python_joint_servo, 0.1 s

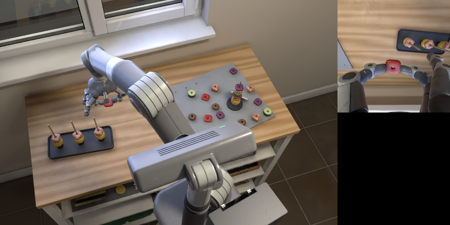R joints -27 31 -18 93 -9 68 -86, 622 142 1064, 0 -1 -100, 27 96 -1, 31, tips 0 -30 158, 30 94 176, 0 25 160, -30 95 176. Torso joints 815. Base. Camera -228 314 2266, 48 -26 -84, -48 -88 0
arm.servo_j([-0.479, 0.536, -0.307, 1.616, -0.153, 1.195, -1.505])
arm.gripper.move(0.031)
arm.move_thumb(0.000, -0.030, 0.158)
arm.move_index(0.030, 0.094, 0.176)
arm.move_middle(0.000, 0.025, 0.160)
arm.move_ring(-0.030, 0.095, 0.176)
torso.move(0.815)
base.move(0.000, 0.000, 0.000)

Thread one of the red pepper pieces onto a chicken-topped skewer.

arm.servo_j([-0.503, 0.576, -0.212, 1.534, -0.203, 1.229, -1.661])
arm.gripper.move(0.016)
arm.move_thumb(0.000, -0.025, 0.156)
arm.move_index(0.030, 0.095, 0.176)
arm.move_middle(0.000, 0.018, 0.157)
